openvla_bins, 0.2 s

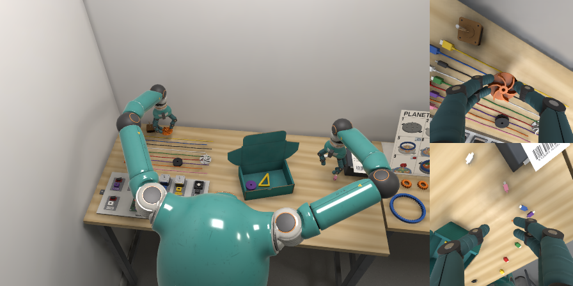R 486 98 1553, 4 66 75, 74 49 -47, 40, tips 0 -29 145, 12 28 147, -12 28 147. L -246 -75 1825, 4 66 75, 95 -26 17, 35, tips 0 29 145, 12 -20 147, -12 -25 146. Base. Camera 1406, -3 -65 -76

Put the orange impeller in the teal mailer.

128 128 128 128 128 128 81 128 128 128 128 128 128 128 128 128 128 124 123 128 128 128 40 128 128 128 128 128 128 128 128 128 128 128 128
